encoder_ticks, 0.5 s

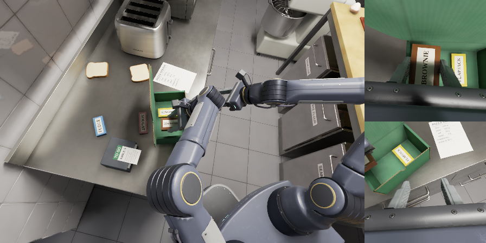R joints 47 34 57 112 99 -26 35, 551 -195 186, 62 25 -74, 38 -93 1, 58. L joints -14 69 36 67 96 -90 121, 588 19 134, 31 48 -82, 83 -56 -1, 54. Torso joints 576. Base. Camera 360 193 783, 29 -30 -91, -60 -80 7
2578,2431,2701,3324,3179,1748,2451,58,1887,2831,2454,2812,3142,1021,3420,54,576,0,0,2048

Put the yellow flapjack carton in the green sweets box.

2588,2412,2700,3338,3175,1756,2474,58,1872,2895,2448,2652,3149,1020,3351,52,576,0,0,2048
